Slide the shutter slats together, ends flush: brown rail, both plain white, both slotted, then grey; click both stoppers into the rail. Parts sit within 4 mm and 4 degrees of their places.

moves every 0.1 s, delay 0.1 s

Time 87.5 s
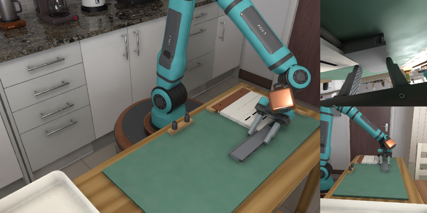C533 R576653437445564447569500427048

hold
R499498501
R497494499
R493489495
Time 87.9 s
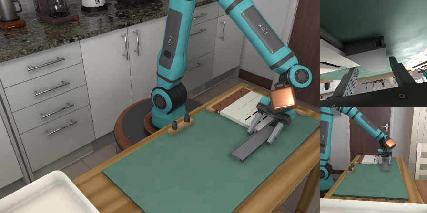C533 R577653438444564447569500427062

R483485486
R473485476
R465489466
R462494461500500500460
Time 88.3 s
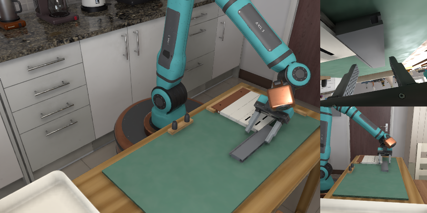C533 R573649434444564447569500427062

R460498459500500500460
R459499461500499500460
R462499465
R468500471
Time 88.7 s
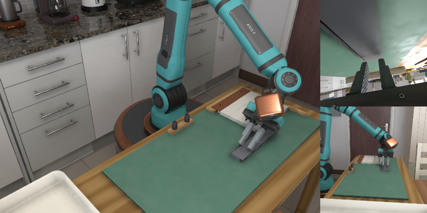C533 R560648420445565448569500427013

R476505479
R484512486
R492513495
R500511501
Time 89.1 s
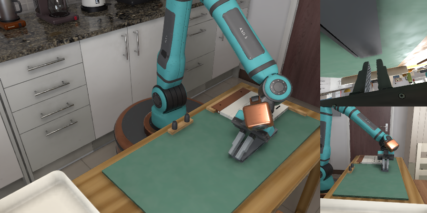C533 R550650411445565447569500428013

R507505508
R512502512
R519499520
R526499527
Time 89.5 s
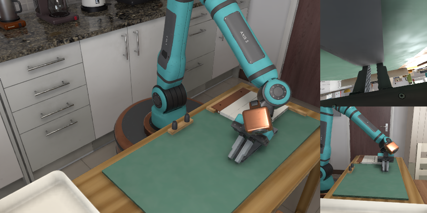C533 R552653412445564447569500428013

R533499533
R536499536
R538499537
R538499537
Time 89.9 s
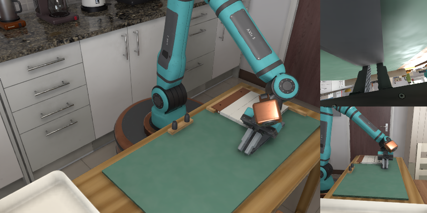C533 R562653422445564447569500428013

R535499535
R531499532
R525500525
R518500519
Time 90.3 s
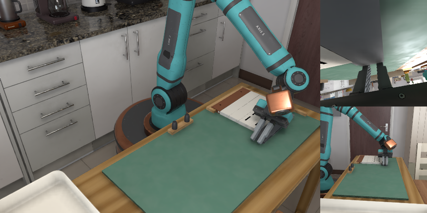C533 R575653434445564447569500428013

R512500512
R506499507
R503499504
hold
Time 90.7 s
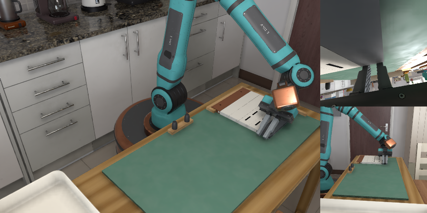C533 R580653439445564447569500428013

R501499502
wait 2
R498496499
R495491498
R489485499502497498500
R481480504503493497500
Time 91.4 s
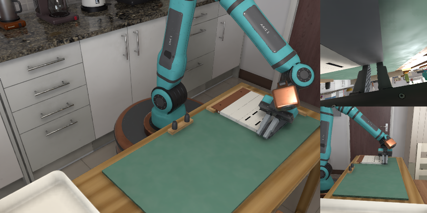C533 R580652439445564447569500428013

R469474511505489495500
R458471517506486494527
R451471520507485494500
R447476521507484494500
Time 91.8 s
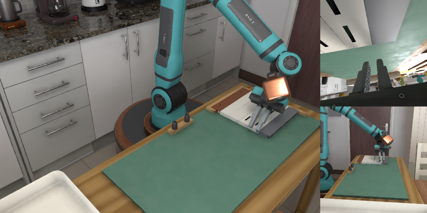C533 R571644441454569445577500436024

R448484521508484495500
R447491522508484495500
R448496522508485495500
R448498522508485496500
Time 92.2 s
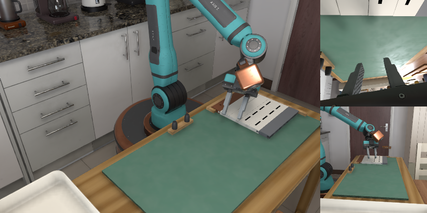C533 R550638449471578445589500454040

R448500522508484496500
R449502522509484497500
R451505521509484497500
R456507519509485498500
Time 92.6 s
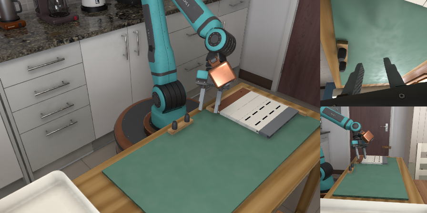C533 R535639456484584448595500469040

R465507515508486499500
R476504511506488500500
R488502506504492500500
hold
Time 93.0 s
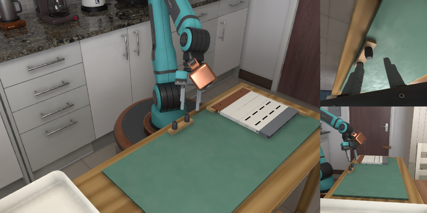C533 R521641461494589455599500485040

hold
hold
hold
R499502498
R499505496
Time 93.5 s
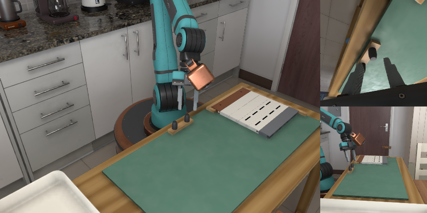C533 R520641462495590456599500489040

R499509495
R500511495
R500514497
R500516499
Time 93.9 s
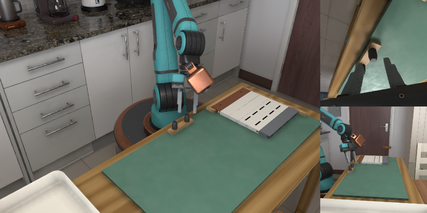C533 R520644460495590456599500489040

R500515500
R500512501
R500507500
R500504501
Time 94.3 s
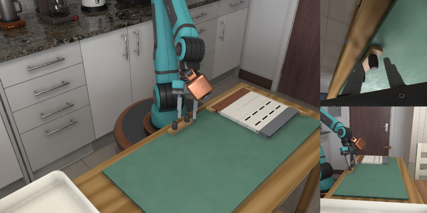C533 R520649460495590456599500489040

hold
hold
hold
R500499500500500500460
hold
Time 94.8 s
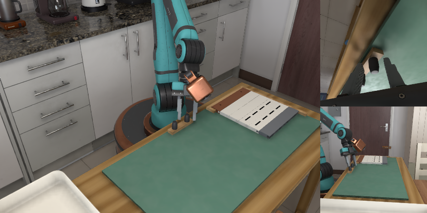C533 R520650460495590456599500489040

hold
hold
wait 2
R500498501
R500495501
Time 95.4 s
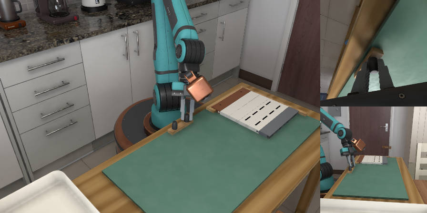C533 R520650460495590456599500489018

R500491501
R500487501
R503486503
R509487508
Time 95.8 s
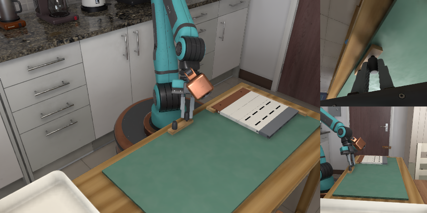C533 R520647460495590456599500489018

R520489517
R531489526
R539490533
R542492536
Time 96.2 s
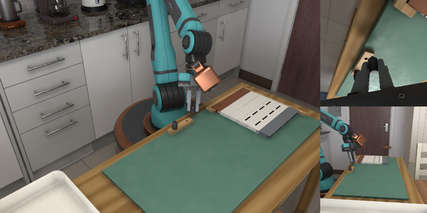C533 R527644466495590456599500488018

R542496536
R542498535
R542500535
R543500535
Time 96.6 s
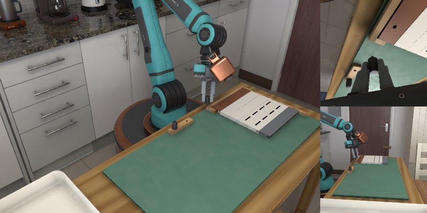C533 R541642478495590456599500488018

R543501536
R543500536
R543500536
R545501537
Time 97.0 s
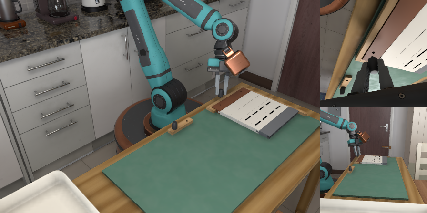C533 R556642490495589456599500488018

R546503538
R546506538
R543509536
R536510530
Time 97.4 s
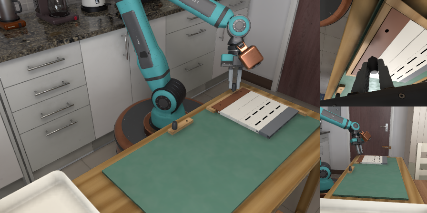C533 R573644504495589456599500488018

R524509521
R514506512
hold
R502501502
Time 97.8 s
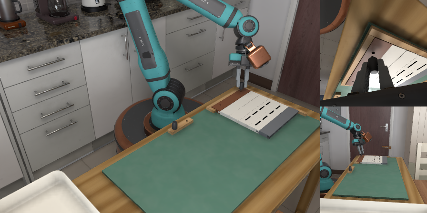C533 R579646509495590456599500489018

hold
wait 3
R501501501
R501503502
R501505502
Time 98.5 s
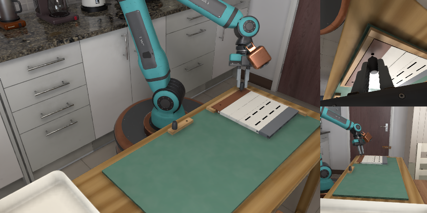C533 R579647509495590456599500489018

R501505501
R500505501
R500506500
R500506501
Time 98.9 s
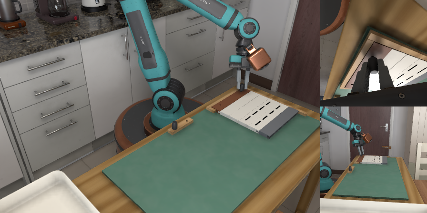C533 R579648509495590456599500489018

R500506501
R500505501
R500507500
R500509500
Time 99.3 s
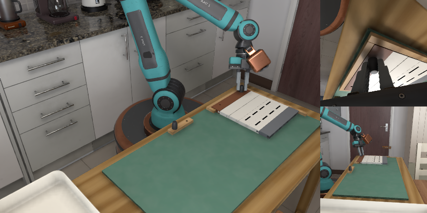C533 R579650509495590456599500489018

R500510500
hold
R500511500
hold
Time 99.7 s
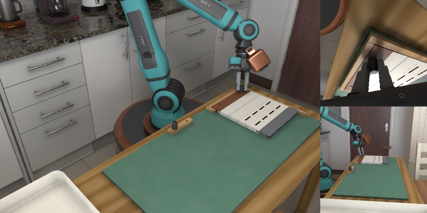C533 R579650509495589455599499489018

hold
R500512500
R500514499
R500515499
R500517499
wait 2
R500511500
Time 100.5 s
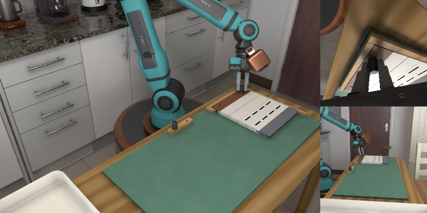C533 R579650509495589455599499489018

R500507500
R500503501
R500501501501500501519
R500500501
hold
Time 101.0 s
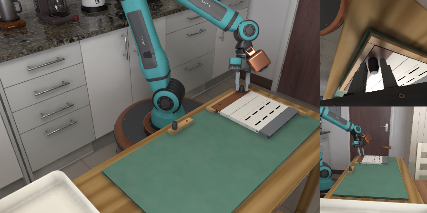C533 R579651509495590456599500489036

hold
R500498501
R500494503
R500489505
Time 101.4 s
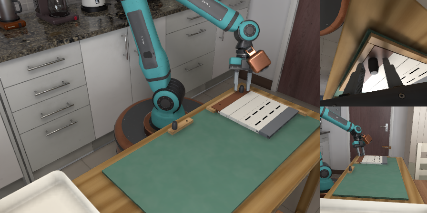C533 R579650509494590456599501489037

R501485505
R500483503
R497480499500501500500
R492477494499503500504
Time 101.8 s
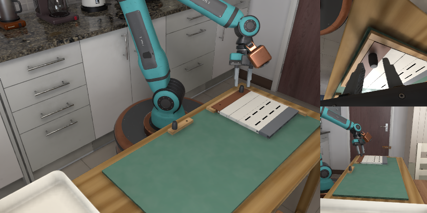C533 R580646511495590456599501489037

R480479484498506500500
R468483474496508500500
R457490465496509501500
R452495461495509501500
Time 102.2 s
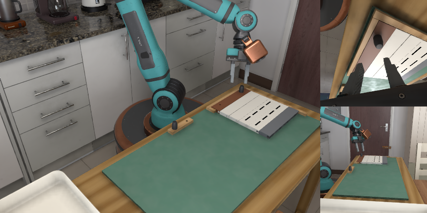C533 R572639504492589455598500482041

R450498458495510502500
R450499458495510502500
R450498458495510502500
R450499458495510502500
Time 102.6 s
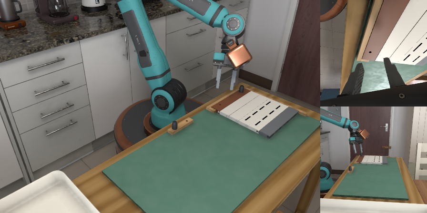C533 R555638490485587452596500471041

R450499458495510502500
R450499457495510503500
R449499458495510503500
R449499458495510503500
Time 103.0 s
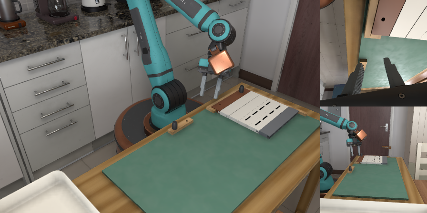C533 R538638475478584450592500460041

R450500458495510503500
R451502458495510503500
R452504459495509503500
R456506462495509503500
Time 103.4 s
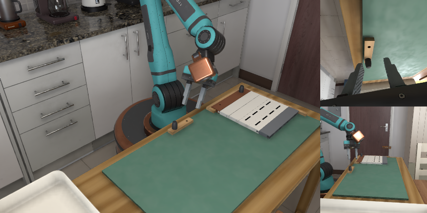C533 R521639461470581450586500449041

R465506471495508503500
R476505480496507503500
R487502490498505502500
hold
